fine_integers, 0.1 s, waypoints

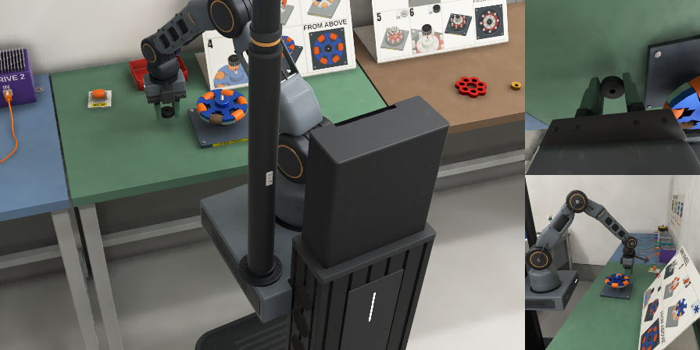R 497 145 46, 0 0 -100, -19 -98 0, 33. Base. Camera -918 626 1207, 65 -35 -68, -46 -89 2
49683,14476,4581,31231,-3016,-55,3266,0,0,0

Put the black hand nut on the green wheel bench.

49800,14814,2413,31267,-3063,24,90,10,-1,-4
